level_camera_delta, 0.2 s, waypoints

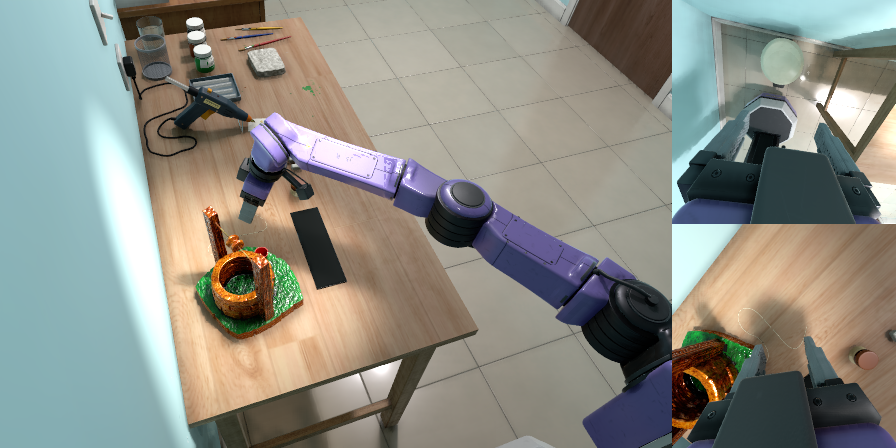R -133 793 665, -29 95 8, 26 0 96, 56. L 121 689 9, 0 100 0, -33 0 94, 94. Camera 881, 4 79 62, 100 -5 0

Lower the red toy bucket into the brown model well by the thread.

R500506500500500500500 L500500500
